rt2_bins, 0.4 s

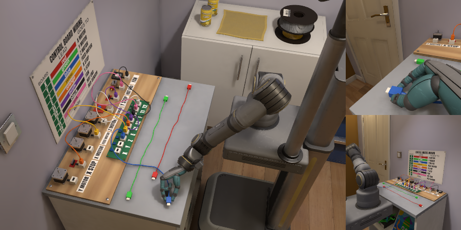R 326 412 884, -14 75 -65, 98 19 1, 5, tips 13 27 105, 14 51 106, 6 37 55. Base. Camera 163 991 1960, 17 -65 -74, -97 -25 0

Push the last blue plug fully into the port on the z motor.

0 154 108 185 95 92 162 255 128 124 129 127 133 130 128 129 128 128 128 128
